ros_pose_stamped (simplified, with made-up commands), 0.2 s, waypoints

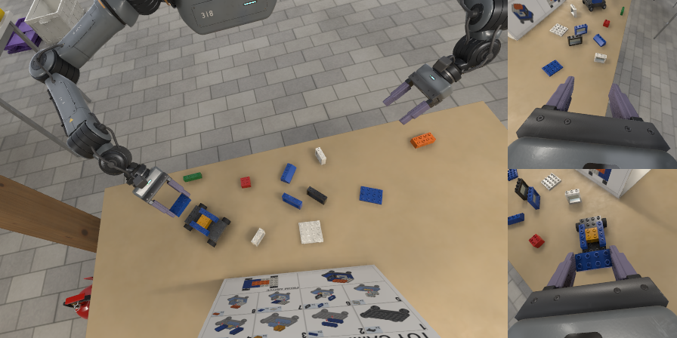R 574 -283 104, 46 52 -72, 75 -66 0, 62. L 472 393 173, 15 -78 -61, -98 -18 0, 65. Camera 899 2 785, -49 -5 -87, 17 97 -15
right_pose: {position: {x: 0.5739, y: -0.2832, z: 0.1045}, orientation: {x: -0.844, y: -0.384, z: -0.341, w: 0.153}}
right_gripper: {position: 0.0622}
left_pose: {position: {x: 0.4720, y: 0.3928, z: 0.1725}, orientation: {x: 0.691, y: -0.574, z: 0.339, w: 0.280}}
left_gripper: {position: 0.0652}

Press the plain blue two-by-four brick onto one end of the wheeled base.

right_pose: {position: {x: 0.5753, y: -0.2831, z: 0.0995}, orientation: {x: -0.844, y: -0.384, z: -0.342, w: 0.151}}
right_gripper: {position: 0.0523}
left_pose: {position: {x: 0.4720, y: 0.3927, z: 0.1725}, orientation: {x: 0.691, y: -0.574, z: 0.339, w: 0.280}}
